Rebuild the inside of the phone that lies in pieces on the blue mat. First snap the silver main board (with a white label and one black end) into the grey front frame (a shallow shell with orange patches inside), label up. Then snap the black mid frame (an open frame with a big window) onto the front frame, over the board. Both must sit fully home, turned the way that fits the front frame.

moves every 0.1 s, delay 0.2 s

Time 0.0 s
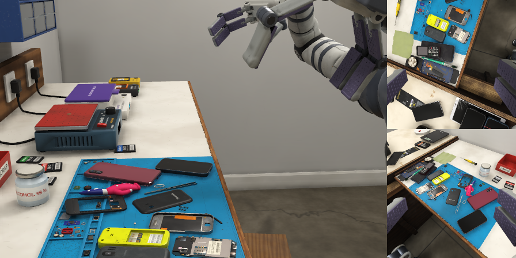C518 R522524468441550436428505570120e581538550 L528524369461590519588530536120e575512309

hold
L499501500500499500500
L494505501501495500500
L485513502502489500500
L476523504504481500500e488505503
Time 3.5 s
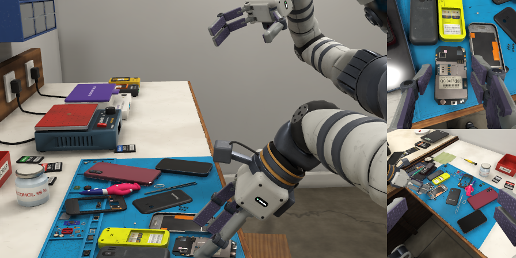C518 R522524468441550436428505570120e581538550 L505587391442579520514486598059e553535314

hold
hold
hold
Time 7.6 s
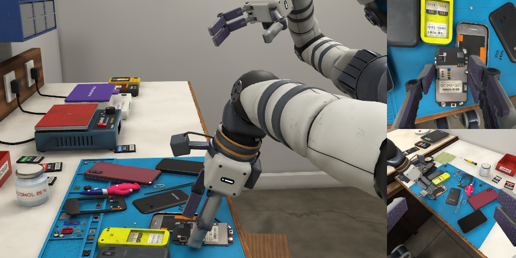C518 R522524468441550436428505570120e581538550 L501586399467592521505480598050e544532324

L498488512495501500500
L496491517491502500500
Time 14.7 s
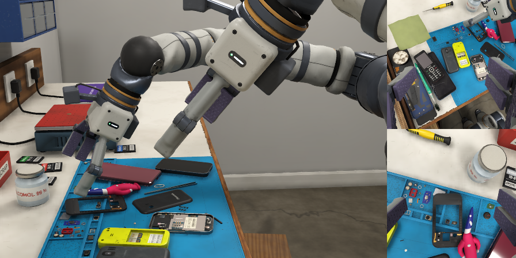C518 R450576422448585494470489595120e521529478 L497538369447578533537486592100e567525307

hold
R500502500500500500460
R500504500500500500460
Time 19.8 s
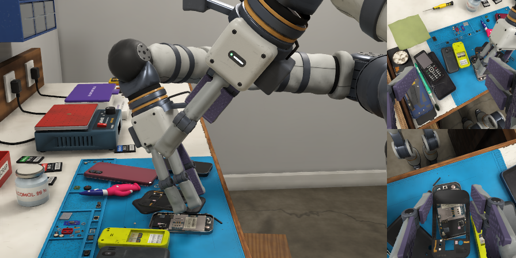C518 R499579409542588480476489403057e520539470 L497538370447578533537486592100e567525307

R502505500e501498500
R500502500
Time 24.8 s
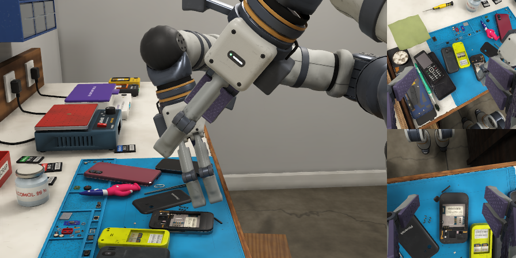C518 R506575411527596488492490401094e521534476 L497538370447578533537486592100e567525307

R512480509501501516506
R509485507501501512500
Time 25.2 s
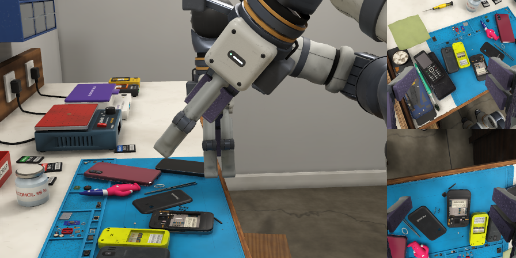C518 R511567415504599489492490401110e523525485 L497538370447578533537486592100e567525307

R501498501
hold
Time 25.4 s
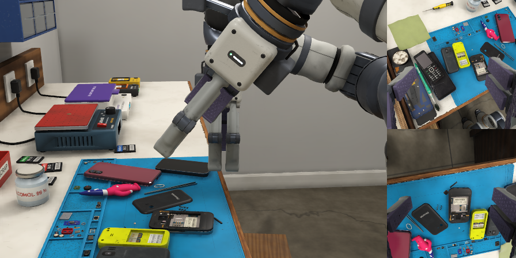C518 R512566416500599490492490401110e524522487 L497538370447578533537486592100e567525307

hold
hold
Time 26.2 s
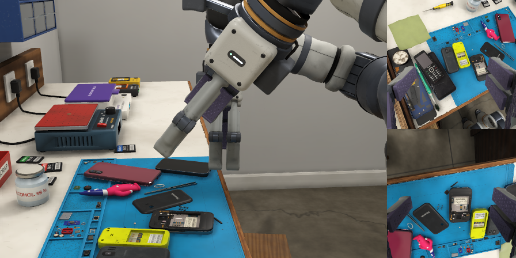C518 R512565416499600490491490401110e524522487 L497538370447578533537486592100e567525307

done
